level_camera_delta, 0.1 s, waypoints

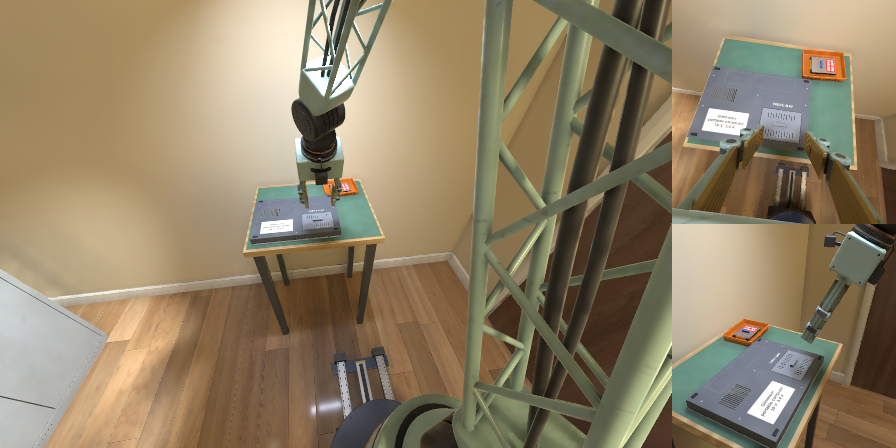R -56 458 629, -6 93 37, 99 0 14, 80. Camera 628, 0 67 74, 100 0 0

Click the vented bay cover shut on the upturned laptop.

R504487489498500499500
